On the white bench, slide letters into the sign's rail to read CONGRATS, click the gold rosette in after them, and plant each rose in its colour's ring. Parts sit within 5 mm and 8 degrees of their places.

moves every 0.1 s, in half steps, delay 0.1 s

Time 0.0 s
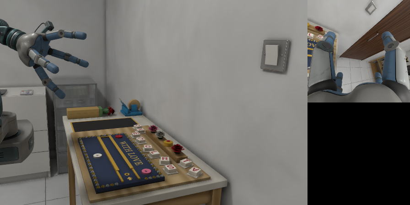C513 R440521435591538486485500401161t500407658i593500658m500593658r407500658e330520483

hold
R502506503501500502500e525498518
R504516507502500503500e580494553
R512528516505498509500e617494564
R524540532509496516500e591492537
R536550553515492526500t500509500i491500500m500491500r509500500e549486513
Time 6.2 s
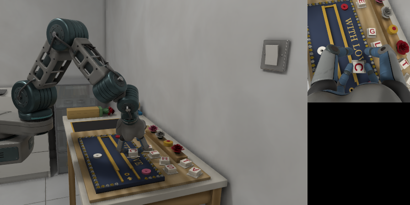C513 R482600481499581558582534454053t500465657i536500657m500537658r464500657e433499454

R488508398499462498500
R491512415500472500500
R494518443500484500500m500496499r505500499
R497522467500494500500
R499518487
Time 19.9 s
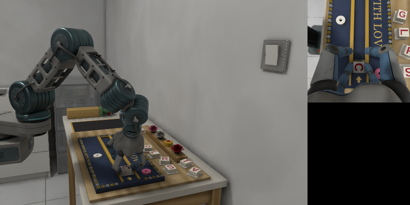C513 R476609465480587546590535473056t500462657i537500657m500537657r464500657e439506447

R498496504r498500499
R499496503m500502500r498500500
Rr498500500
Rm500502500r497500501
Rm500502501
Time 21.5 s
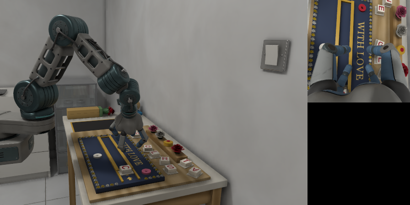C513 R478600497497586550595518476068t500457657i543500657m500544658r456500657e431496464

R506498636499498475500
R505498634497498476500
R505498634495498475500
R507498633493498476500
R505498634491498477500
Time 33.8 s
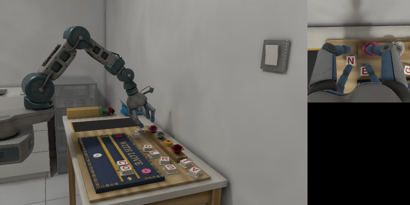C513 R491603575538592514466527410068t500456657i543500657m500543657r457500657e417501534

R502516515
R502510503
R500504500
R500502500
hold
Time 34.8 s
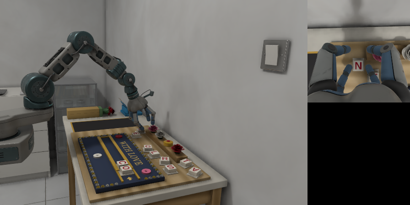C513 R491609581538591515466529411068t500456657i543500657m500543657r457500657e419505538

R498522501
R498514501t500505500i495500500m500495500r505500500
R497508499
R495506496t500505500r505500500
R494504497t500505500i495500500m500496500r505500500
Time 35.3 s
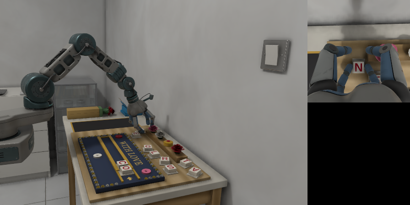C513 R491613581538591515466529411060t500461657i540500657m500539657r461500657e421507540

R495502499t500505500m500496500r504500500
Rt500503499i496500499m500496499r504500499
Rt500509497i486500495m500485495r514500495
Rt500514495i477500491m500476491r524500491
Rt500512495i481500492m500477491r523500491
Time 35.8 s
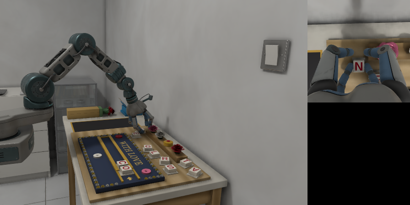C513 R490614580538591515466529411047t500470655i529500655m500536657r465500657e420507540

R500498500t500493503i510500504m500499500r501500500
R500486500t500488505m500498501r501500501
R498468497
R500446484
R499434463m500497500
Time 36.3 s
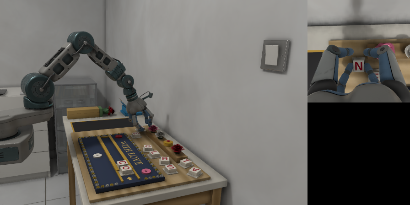C513 R490609580538591515466529411051t500466657i533500657m500536658r464500658e419505539

R501440423499498503500
R502456385m500497499r503500499
R503472364499500505500
R502484357499500505500
R500492358498498504500m500497499r503500499
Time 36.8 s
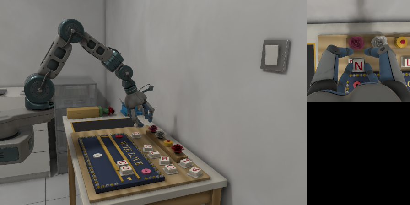C513 R490597554536592515466528410051t500466658i534500657m500535658r465500658e414494523

R500494358498498504500
R501496360499500505500m500496498r504500498
R501498360499500505500
R501498360
R501498360498500504500
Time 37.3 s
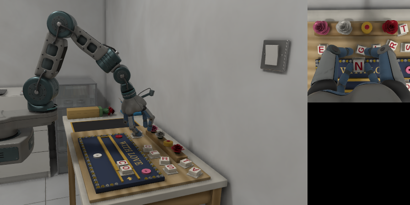C513 R490595517533593514466526410051t500466658i534500657m500535658r465500657e413489503

R501500360
R501500360499500503500m500495499r505500499
R501502360500500504500
R501504360498498504500
R499508361498498504500
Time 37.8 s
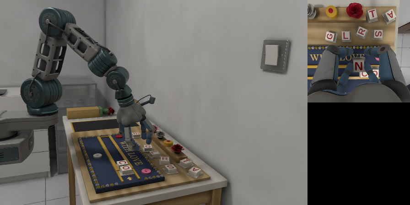C513 R490596479530594514466524409051t500466658i534500657m500535658r465500658e415489484

R500514366499500503500m500494498
R501526383
R501536411r506500499
R500540449
R499538479m500494498
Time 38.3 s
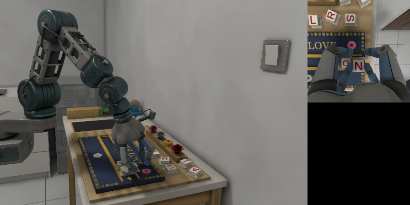C513 R490602449529595513466523409051t500466658i534500657m500535658r465500658e422492465

R500528496r506500498
R500514500
Rm500493498r507500498
hold
hold
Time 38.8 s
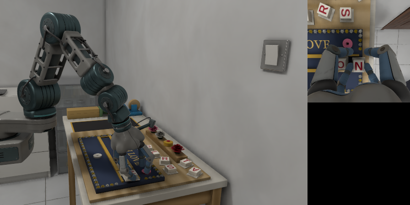C513 R490607448529595513466523409051t500466658i534500657m500535658r465500658e425495461

R500504500500502500500
R501508502m500492498
R501508502
R501506502r507500498
R501506502r507500497
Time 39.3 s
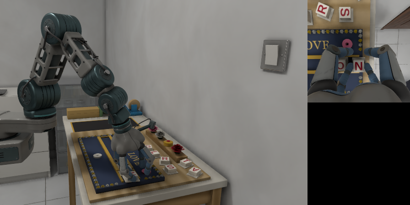C513 R490608448529595513465523409051t500466658i534500657m500535658r465500658e426495461

R503506501499500498500
R500504500500500493500m500491497r508500497
R497504499505500488500
R495504499506500487500
R495504499506500490500
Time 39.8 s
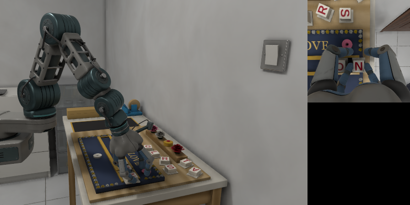C513 R490610448535593514466527410051t500466658i534500657m500535658r465500657e426495460

R496502498503500494500m500491497
Rr509500498
hold
Rm500490497
R499502503
R496502509r510500497
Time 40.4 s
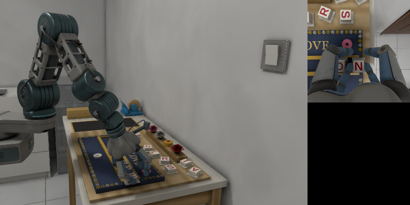C513 R489610448538591516468530410050t500466658i534500657m500535658r465500658e425495458

R492502521
R487502533498502501500
R484502544
R482502548m500489497r510500497
R479502547
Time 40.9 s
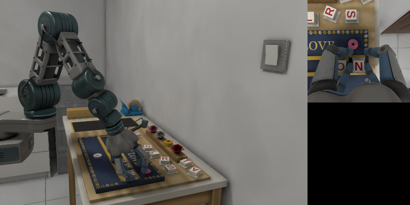C513 R487610454538591515467529410051t500466658i534500657m500535658r465500658e423494463

R479502547
R481502546501500502500r511500497
R485502537
R489502525t500496500i504500501m500492497r507500498
R496500514m500493497
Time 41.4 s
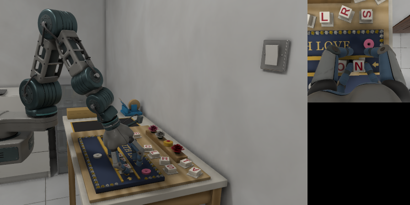C513 R482610465538591515467529410051t500466658i534500657m500535658r465500658e420491470

R502500508t500495500i506500500m500496497r503500497
R506498503t500494500i507500500m500500498r499500498
R506494503t500495500m500502498r497500498
Rm500503499r496500499
R503498501m500504500r496500500
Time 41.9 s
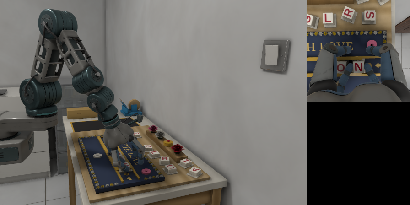C513 R482609467538591516467529410060t500458658i542500658m500536656r463500656e420491472

Rm500505501r495500501
Rm500505502r496500502
hold
Rr498500501
hold
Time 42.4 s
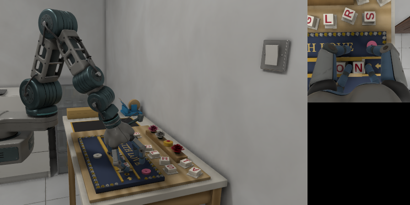C513 R483609468538591516467529410067t500457658i543500658m500543657r457500657e420491472

R500498500
R500486500
R499474503499498498500
R507466519492486495500
R514464540486472492500
R523472566477456485500e482490536
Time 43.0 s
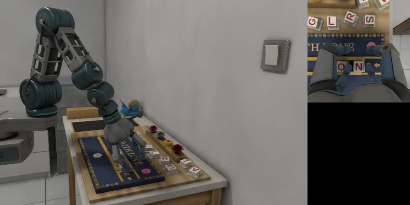C513 R483604469539591515471528408068t500457658i543500658m500543657r457500657e416489475

R525484583472444480500e490494538
R530492589469440479500
R532494593466440478500
R531496596464442479500
R531498596463444480500
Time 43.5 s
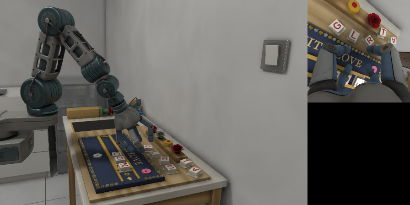C513 R491600490547587513521503402068t500457658i543500658m500543657r457500657e414488486

R531498600461446481500
R532500602462448483500
R530504594467456487500
R526508580473466490500
R517516557484480493500
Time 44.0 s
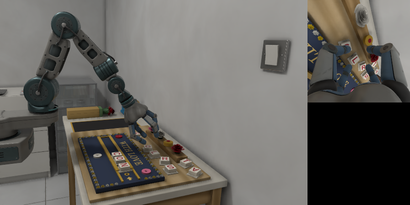C513 R499600516555583509562467429068t500457658i543500658m500543657r457500657e418490502

R510522533492492495500
R505520513
R500514504
hold
hold
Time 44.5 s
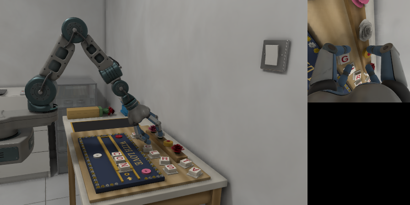C513 R502604525557582507567459438068t500457658i543500658m500543657r457500657e422494509

hold
R501502486500498500500
R502506476
R501512478
R500518493501500502500
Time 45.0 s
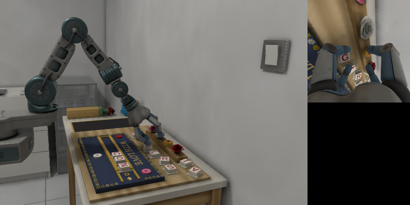C513 R502605522557582508567459438068t500457658i543500658m500543657r457500657e423494507

R500522500
R500524500
R500522500
R500516500t500505500i495500500m500495500r505500500
R497508499
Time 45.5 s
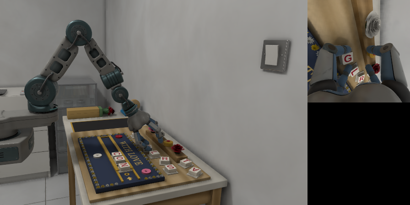C513 R502611521556582508567460438068t500457658i543500658m500543657r457500657e427496507

R496504500t500505500i495500500m500495500r505500500
R496502500t500501500i499500500m500499500r501500500
R496504500t500507498i490500497m500490497r510500497
R497502499t500513495i480500493m500481493r519500493
Rt500517494i475500490m500476490r525500490
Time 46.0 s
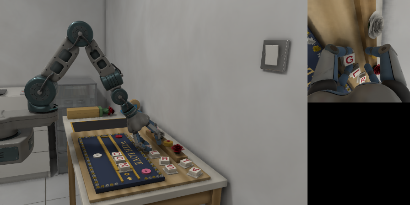C513 R501612521556582508567460438055t500463657i537500657m500537657r463500657e428497508

Rt500513496i485500494m500485495r520500493
Rt500509497i498500500m500498500r516500495
R500498500t500505499i510500505m500510505r509500498
R500486500t500503499i513500505m500513505r506500498
R500472496500502500500t500501500i512500504m500512504r504500499
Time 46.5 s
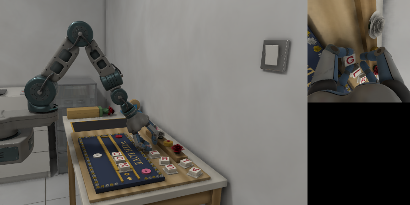C513 R501612521556582508567460438035t500466656i519500652m500520652r464500657e428497508

R496454481502510499500t500501500i509500503m500509503r503500499
R492446463502522499500t500501500
R486452436503540501500t500504499i500500499m500499500r506500498
R479466413504554500500t500505499i497500499m500496499r508500498
R476480400504560500500i496500499
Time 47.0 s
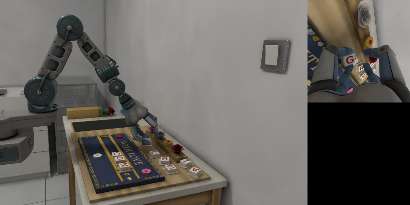C513 R500601513557582500556461427049t500464657i531500656m500532656r464500657e418491505

R476488396504562500500t500506499i496500500m500496499r509500498
R476492396503562498500t500505499i499500500m500499500r508500498
R473494395503562498500t500504499i502500501m500502501r506500499
R472496393503560498500t500503499i504500501m500504501r504500499
R474498392502558499500t500502499i504500501m500505501r503500499
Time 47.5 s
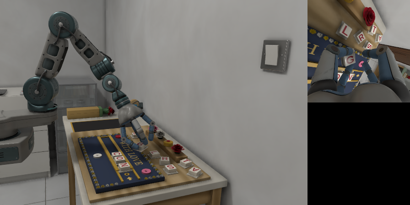C513 R493598485551582473508464407045t500465657i528500655m500528655r464500657e414490503

R472500389501558497500t500501500i504500501m500504501r503500499
R471504392501554497500i503500501m500503501r502500499
R475514403501542497500
R479524422502530499500r503500499
R488530452500516500500
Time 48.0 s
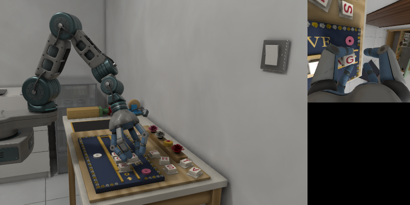C513 R485599456534582454462467414051t500464658i533500657m500533657r463500657e418491497

R495530480i501500500m500501500r502500500
R499524494499500498500t500501499
R499514498i501500500m500501500
hold
Rt500504499i497500499m500497499r507500498
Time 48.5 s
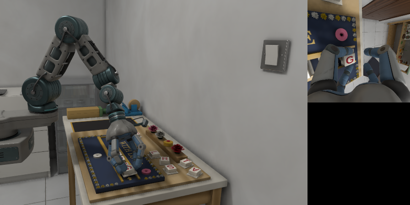C513 R483605449531582451455467417052t500464657i534500657m500534657r462500658e424494494

Rt500506499i492500498m500492498r511500497
Rt500507498i491500497m500491497r512500496
Rt500506498i496500498m500495498r509500497
R501504502t500504499i501500500m500501500r506500498
R501506502501500502500t500502500i505500502m500505502r504501499
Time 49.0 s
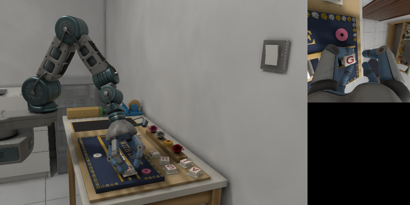C513 R483605449531582451455467417043t500465657i526500654m500527654r464500657e424494494

R500506500t500501500i505500502m500506502r503501499
R499506498i505500502
R497506499m500503501r502501500
R497504499498500501500t500501500i503500501m500503501
R500504500497500506500
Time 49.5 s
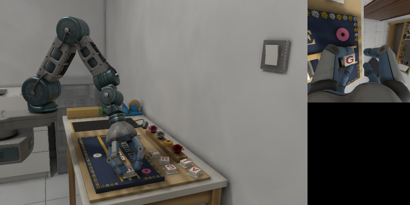C513 R483607449531582452456467416050t500464657i532500657m500533656r463500657e426495494

R504506502495500512500r502501499
R506506503494500513500i501500500
R508504505495500512500i501500500m500501500
hold
hold
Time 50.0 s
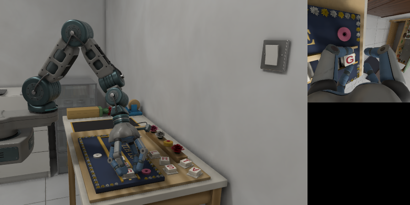C513 R483608450523582448459460418052t500464658i534500657m500535657r463500657e429497495

R500502500i499500500m500499500r503501500
Rr504501499
Rt500502499r504501499
R497502506
R494502513t500501500r502501500
R490500522499502498500t500501500r503501500
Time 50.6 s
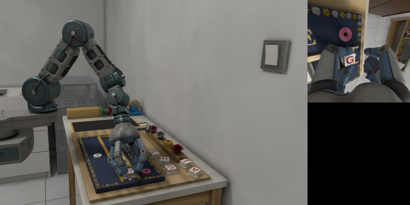C513 R483608451523583448459460418051t500464657i534500657m500534657r463500657e430497496

R487500526t500502499i499500499m500499499r504501499
R489502525t500502499r503501499
R493502516t500501500r502501500
R499500505i501500500m500501500r501500500
R500498500t500498500i503500501m500503501r498500500
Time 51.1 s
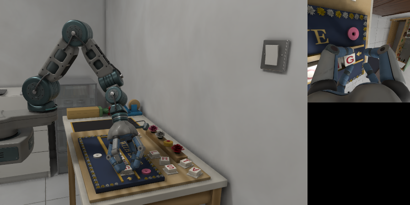C513 R481608456523582448458460418051t500464657i533500656m500533656r464500657e428497500

R503496498t500496500i505500501m500505501r496500500
R502494496t500492500i509500501m500509501r492500500
Rt500492500r493500500
Rt500495500i506500500r497500500
Ri503500500
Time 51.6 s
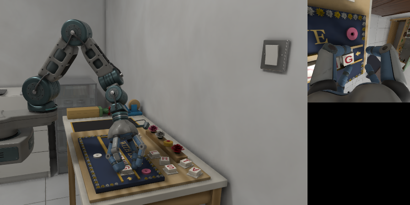C513 R481607455523582448458460418066t500456657i541500657m500542657r457500657e427496499

Rr499500500
R500498500m500501500
R500488500
R503474501498496501500
R511460507497484502500t500501500
R522456517495470503500
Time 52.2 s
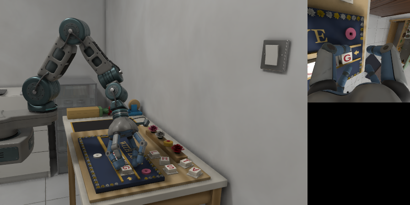C513 R482604456524582448461459418069t500455657i543500657m500543657r456500657e425495500

R538464529491452505500
R550478538487436505500
R555488542484430505500
R553492543484430505500
R554494545483430503500
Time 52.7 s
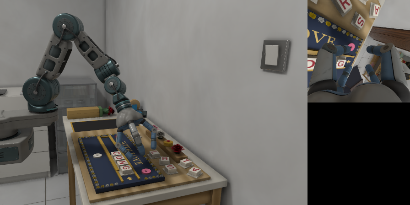C513 R494597465545578457507449414069t500456657i543500657m500543657r456500657e419491499

R557496545484428500500r501500500
R558498547484428500500
R558500547485432497500
R554504545486440496500
R547508537491452496500
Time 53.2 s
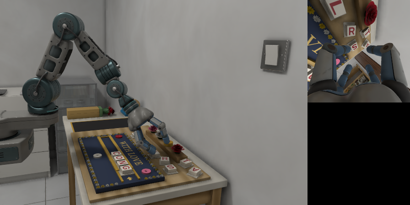C513 R509596478565574481554437444069t500456657i543500657m500543657r457500657e422491494

R534516526495470499500
R521526516497484499500
R510522508
R501512502
hold
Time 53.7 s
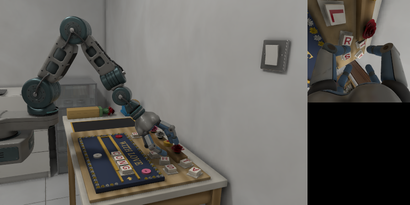C513 R516600483569572491563435459069t500456657i543500657m500543657r457500657e429495490

hold
hold
R512512505
R524522509
R525526511
R516522507
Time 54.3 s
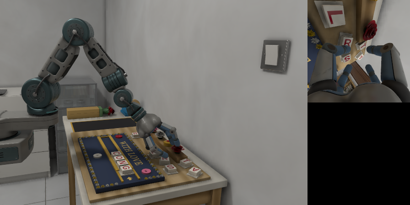C513 R518603484569572491563435458069t500456657i543500657m500543657r457500657e432497491

R506514503
R503510501
R498506497
R494504494
R487502487t500497501
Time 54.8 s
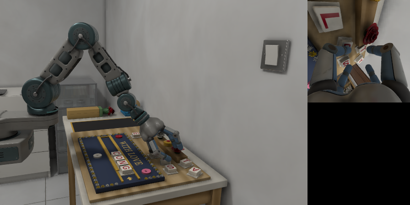C513 R521606485569572491563435458066t500459657i543500657m500543657r457500657e436499492

R483502482t500496501
R485502483
R491502489t500496501
R495496496
R495490496t500495501
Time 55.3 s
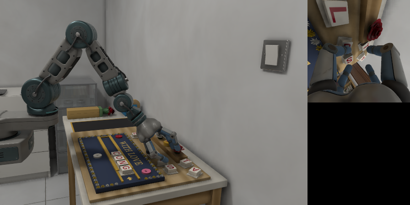C513 R518606482569572491563435458066t500458657i543500657m500543657r457500657e435498489

R487480494
R478474490t500501500
R478476490
R484486493
R492496495
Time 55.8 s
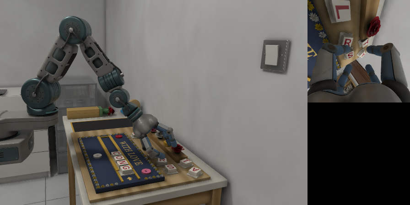C513 R514601481569572491563435458069t500455658i543500657m500543657r457500657e429494488

R497500499
hold
hold
hold
R501490502504502500500
R502482508509506499500
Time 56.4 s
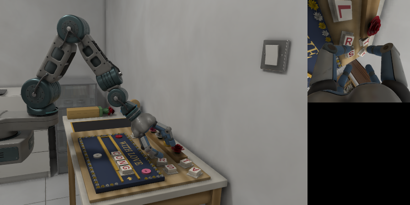C513 R513601480569572491563435458069t500456658i543500657m500543657r457500657e428494488

R508486518520514502500
R514498531528520504500t500502499i499500500m500499500r501500500
R518506538534526506500t500505499i494500499m500494499r506500499
R518512543534526506500t500501500i499500500m500499500r501500500
R514522531523516503500t500505499i493500498m500493498r507500498
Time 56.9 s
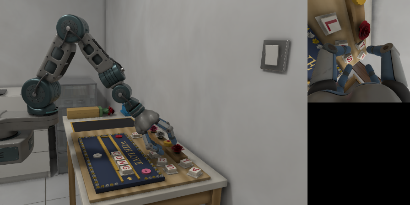C513 R515599486566575496557447438065t500458657i542500657m500542657r458500657e427494490

R508528514510506501500t500499500i501500500m500501500r499500500
R502522503i502500501m500502501r498500501
R499510503t500498501m500503501
R499504503500500500500
hold
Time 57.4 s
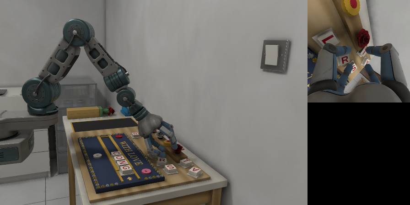C513 R517604491564577499553455428064t500458657i541500657m500541657r459500657e432497491

hold
hold
R499502482
R498506469
R497510476
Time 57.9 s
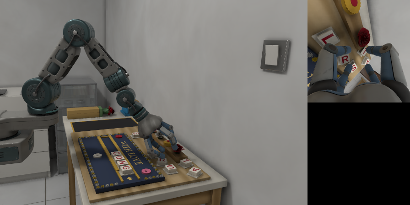C513 R517605489564577499553455428064t500458658i541500658m500541657r459500658e432497490

R498516492
R499522503
R500526500
R500522500
R500514500t500506500i495500500m500495500r505500500
